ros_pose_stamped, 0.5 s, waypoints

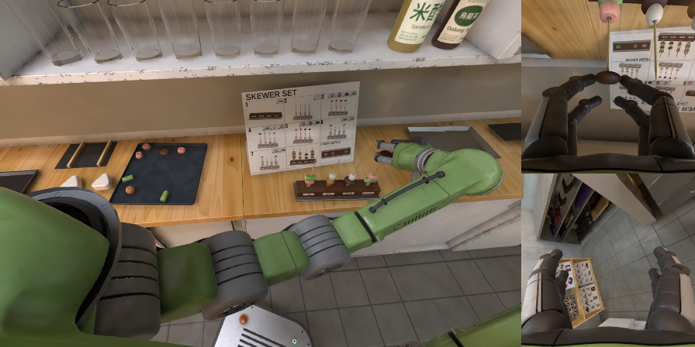R 215 -616 100, -44 -61 -66, -1 74 -67, 126, tips 18 -74 147, 18 74 147, -18 74 147, -18 -74 147. L 644 -183 209, 76 29 -58, -36 93 -1, 33, tips 18 23 147, 18 -25 147, -18 -17 145, -18 18 145. Base. Head 19 52. Camera 103 22 663, 58 21 -79, 33 -94 0
right_pose: {position: {x: 0.2146, y: -0.6161, z: 0.1003}, orientation: {x: -0.077, y: -0.907, z: 0.354, w: 0.214}}
right_gripper: {position: 0.1261}
right_thumb: {thumb_x: 0.0184, thumb_y: -0.0739, thumb_z: 0.1467}
right_index: {index_x: 0.0184, index_y: 0.0738, index_z: 0.1467}
right_middle: {middle_x: -0.0184, middle_y: 0.0738, middle_z: 0.1467}
right_ring: {ring_x: -0.0184, ring_y: -0.0737, ring_z: 0.1467}
left_pose: {position: {x: 0.6443, y: -0.1831, z: 0.2093}, orientation: {x: -0.165, y: 0.874, z: 0.079, w: 0.451}}
left_gripper: {position: 0.0326}
left_thumb: {thumb_x: 0.0180, thumb_y: 0.0234, thumb_z: 0.1467}
left_index: {index_x: 0.0184, index_y: -0.0252, index_z: 0.1471}
left_middle: {middle_x: -0.0184, middle_y: -0.0171, middle_z: 0.1453}
left_ring: {ring_x: -0.0184, ring_y: 0.0177, ring_z: 0.1450}
base: {forward: 0.0000, left: 0.0000, turn_left: 0.000}
head: {pan: 0.340, tilt: 0.912}

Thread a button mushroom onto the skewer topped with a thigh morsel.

right_pose: {position: {x: 0.2146, y: -0.6162, z: 0.1002}, orientation: {x: -0.078, y: -0.907, z: 0.354, w: 0.214}}
right_thumb: {thumb_x: 0.0184, thumb_y: -0.0738, thumb_z: 0.1467}
right_index: {index_x: 0.0184, index_y: 0.0736, index_z: 0.1467}
right_middle: {middle_x: -0.0184, middle_y: 0.0736, middle_z: 0.1467}
right_ring: {ring_x: -0.0184, ring_y: -0.0736, ring_z: 0.1467}
left_pose: {position: {x: 0.6414, y: -0.1856, z: 0.1413}, orientation: {x: -0.164, y: 0.874, z: 0.079, w: 0.450}}
left_gripper: {position: 0.0180}
left_thumb: {thumb_x: 0.0180, thumb_y: 0.0176, thumb_z: 0.1451}
left_index: {index_x: 0.0184, index_y: -0.0179, index_z: 0.1456}
left_middle: {middle_x: -0.0184, middle_y: -0.0170, middle_z: 0.1454}
left_ring: {ring_x: -0.0184, ring_y: 0.0177, ring_z: 0.1451}
base: {forward: 0.0001, left: 0.0000, turn_left: 0.000}
head: {pan: 0.342, tilt: 0.912}
